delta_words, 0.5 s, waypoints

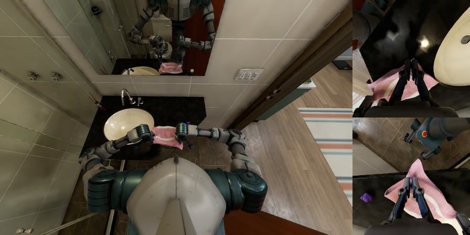R 35 843 249, 1 100 0, -72 1 -69, 4. L -184 841 241, 0 100 0, -70 0 71, 3. Base. Head 0 62. Camera 1770, 0 88 47, 100 0 0

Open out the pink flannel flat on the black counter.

R left 1 up 17 away 11 tipaway 1 close 2 L left 2 up 18 away 13 tipaway 1 close 3 B500500500 E500500
